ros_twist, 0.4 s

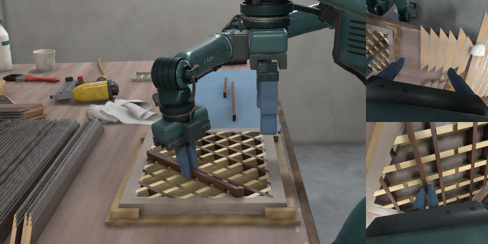R 463 99 49, -12 -13 -98, -70 -69 17, 8. L 328 420 266, 0 -1 -100, 1 100 -1, 110. Base. Camera 379 1240 516, 8 -95 -30, -100 -7 -4

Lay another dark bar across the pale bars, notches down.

right_twist: {linear: {x: 0.007, y: 0.006, z: -0.015}, angular: {x: 0.02, y: -0.01, z: 0.00}}
right_gripper: {position: 0.000}
left_twist: {linear: {x: 0.000, y: 0.000, z: 0.000}, angular: {x: 0.00, y: 0.00, z: 0.00}}
left_gripper: {position: 0.110}
cmd_vel: {linear: {x: 0.000, y: 0.000}, angular: {z: 0.000}}
